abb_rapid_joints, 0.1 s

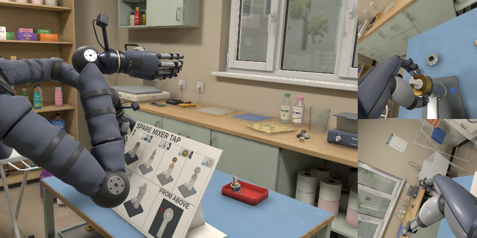R joints 46 16 -21 142 -3 -96 127, 522 -142 504, 80 60 10, 61 -78 -17, 96, tips 15 -12 123, 21 106 124, 4 106 125, -13 107 122, -28 104 102. L joints 93 41 -107 109 51 -87 111, 556 204 148, 0 0 -100, -80 -60 0, 56, tips 15 -11 125, 24 -82 126, 6 -82 125, -10 -40 66, -21 -39 59. Torso joints 736. Base. Camera 81 -1023 527, 49 85 -21, 87 -49 3
T_ROB_R: MoveAbsJ [45.6,16.1,-21.0,141.7,-2.9,-95.8,127.0], vmax, fine, tool0;
T_ROB_R: g_MoveTo 96.0;
T_ROB_R: Set_thumb [14.9,-12.1,123.1];
T_ROB_R: Set_index [21.1,105.6,124.2];
T_ROB_R: Set_middle [3.9,106.3,125.3];
T_ROB_R: Set_ring [-12.5,106.7,121.6];
T_ROB_R: Set_little [-28.1,104.4,102.2];
T_ROB_L: MoveAbsJ [92.9,40.7,-107.0,108.8,51.5,-86.5,111.0], vmax, fine, tool0;
T_ROB_L: g_MoveTo 55.7;
T_ROB_L: Set_thumb [15.3,-11.3,124.6];
T_ROB_L: Set_index [24.2,-82.0,125.6];
T_ROB_L: Set_middle [6.4,-82.1,125.5];
T_ROB_L: Set_ring [-10.0,-40.2,66.3];
T_ROB_L: Set_little [-21.5,-39.0,59.2];
Set_torso [736.4];
Set_base [0.0,0.0,0.0];

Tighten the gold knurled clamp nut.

T_ROB_R: MoveAbsJ [45.6,16.1,-21.0,141.7,-2.9,-95.7,127.0], vmax, fine, tool0;
T_ROB_R: Set_thumb [14.9,-12.0,123.1];
T_ROB_L: MoveAbsJ [90.0,32.4,-102.9,98.7,60.8,-102.4,131.8], vmax, fine, tool0;
T_ROB_L: Set_thumb [15.4,-11.4,124.7];
T_ROB_L: Set_index [24.2,-82.2,125.6];
T_ROB_L: Set_middle [6.4,-82.0,125.5];
T_ROB_L: Set_ring [-10.3,-40.6,65.4];
T_ROB_L: Set_little [-20.7,-39.1,58.9];
Set_base [-0.1,0.0,0.0];
